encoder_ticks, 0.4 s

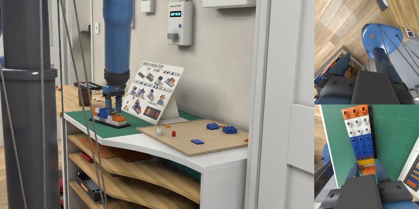R joints -30 22 77 0 -99 -37, 502 24 65, -1 -1 -100, 92 -40 0, 47. L joints 10 -48 143 0 -100 -10, 134 225 100, -9 -1 -100, 0 -100 1, 94. Torso joints 697. Base. Camera -1097 -796 451, 92 35 -19, 36 -93 1
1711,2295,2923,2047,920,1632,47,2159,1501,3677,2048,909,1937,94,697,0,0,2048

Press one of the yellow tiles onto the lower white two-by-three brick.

1711,2294,2913,2047,932,1632,38,2160,1502,3676,2048,908,1936,94,697,0,0,2048
